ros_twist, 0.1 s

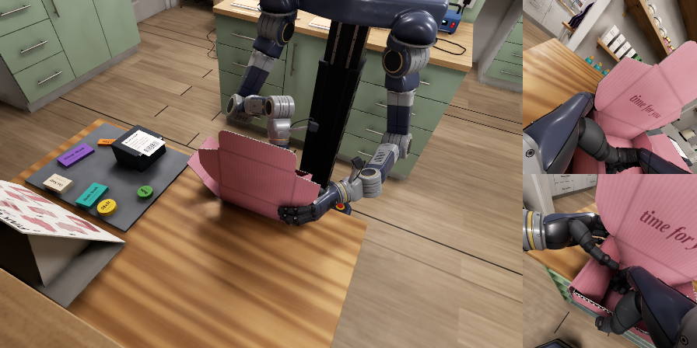R 449 13 885, -16 24 -96, 99 9 -15, 59, tips 16 9 124, 21 83 125, 4 83 125, -11 83 121, -27 86 109. L 540 50 940, 13 -98 -15, -99 -13 4, 85, tips 13 3 124, 21 -97 125, 4 -97 125, -13 -97 121, -28 -98 106. Base. Camera 1065 196 1609, -62 -27 -73, -44 90 4

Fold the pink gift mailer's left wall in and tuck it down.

right_twist: {linear: {x: 0.000, y: 0.000, z: 0.000}, angular: {x: 0.00, y: 0.00, z: 0.00}}
right_gripper: {position: 0.058}
right_thumb: {thumb_x: 0.000, thumb_y: 0.000, thumb_z: 0.000}
right_index: {index_x: 0.000, index_y: 0.000, index_z: 0.000}
right_middle: {middle_x: 0.000, middle_y: 0.000, middle_z: 0.000}
right_ring: {ring_x: -0.010, ring_y: 0.004, ring_z: 0.000}
right_little: {little_x: 0.000, little_y: 0.000, little_z: 0.000}
left_twist: {linear: {x: -0.002, y: 0.063, z: 0.001}, angular: {x: -0.10, y: 0.39, z: -0.51}}
left_gripper: {position: 0.085}
left_thumb: {thumb_x: 0.016, thumb_y: -0.004, thumb_z: 0.001}
left_index: {index_x: 0.000, index_y: 0.000, index_z: 0.000}
left_middle: {middle_x: 0.000, middle_y: 0.000, middle_z: 0.000}
left_ring: {ring_x: 0.000, ring_y: 0.000, ring_z: 0.000}
left_little: {little_x: 0.000, little_y: 0.000, little_z: 0.000}
cmd_vel: {linear: {x: 0.000, y: 0.000}, angular: {z: 0.00}}
